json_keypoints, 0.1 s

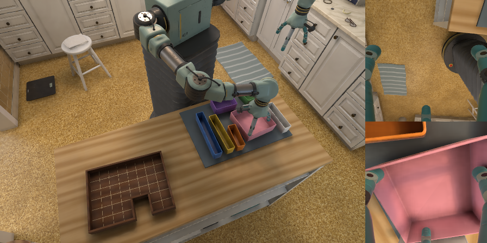R 580 -27 54, 1 -1 -100, -48 88 -1, 142, tips 0 -78 147, 72 42 146, -72 42 146. L 424 400 224, 0 0 -100, 26 -97 0, 142, tips 0 82 147, 71 -41 147, -71 -41 147. Base. Camera 806 -668 945, -42 36 -83, 66 75 -1
{"right": {"points": [579.7, -25.5, 173.7, 619.4, -97.5, 54.5, 541.4, 44.5, 52.8], "thumb": [0.0, -77.7, 146.9], "index": [71.7, 41.7, 145.7], "middle": [-72.0, 41.8, 146.2]}, "left": {"points": [423.8, 400.4, 343.7, 445.1, 322.2, 223.6, 403.2, 478.8, 223.7], "thumb": [0.0, 82.0, 146.6], "index": [71.1, -41.0, 146.5], "middle": [-71.1, -41.0, 146.5]}, "base": [0.0, 0.0, 0.000]}

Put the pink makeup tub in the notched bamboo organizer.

{"right": {"points": [580.0, -26.0, 193.2, 619.1, -96.7, 73.1, 541.1, 45.4, 73.3], "thumb": [0.0, -86.3, 143.8], "index": [89.6, 51.6, 134.0], "middle": [-91.6, 53.1, 132.8]}, "left": {"points": [423.8, 400.6, 343.6, 445.1, 322.3, 223.7, 403.1, 478.9, 223.6]}}
